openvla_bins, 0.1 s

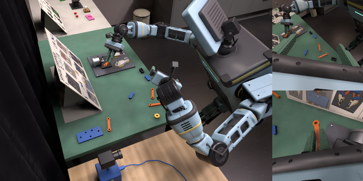R -173 -189 1368, -37 93 2, -87 -36 35, 12. L 125 -66 951, 5 -36 93, 88 46 13, 110. Base. Camera 938, 1 -71 -70

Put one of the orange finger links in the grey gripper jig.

127 116 143 128 133 133 0 128 128 128 128 128 128 255 128 128 128
